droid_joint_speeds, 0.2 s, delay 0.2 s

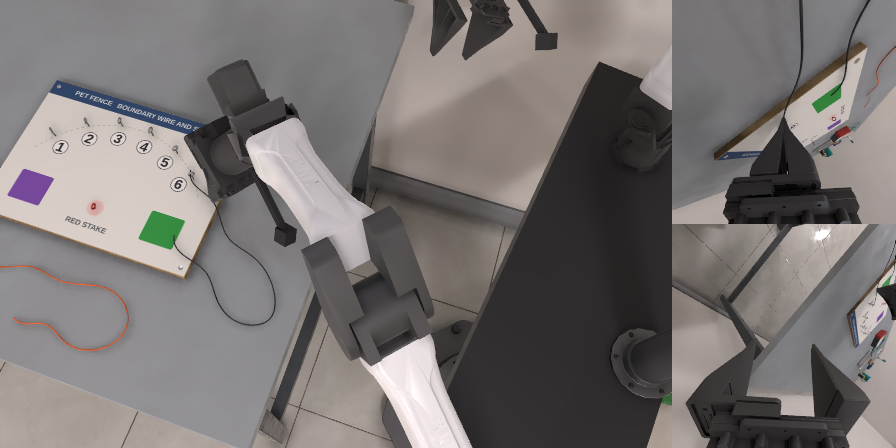R joints -20 4 125 33 60 24, 370 -306 899, 42 38 -83, 50 67 55, 75. L joints 33 62 49 40 119 5, 584 58 830, 61 19 -77, 22 89 39, 0. Camera 234 311 1635, 19 -34 -92, -88 -48 0

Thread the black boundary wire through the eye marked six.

[0.00, 0.00, 0.00, 0.00, 0.00, 0.00, 0.00, 0.00, 0.04, 0.01, -0.21, 0.05, -0.10, 1.00]
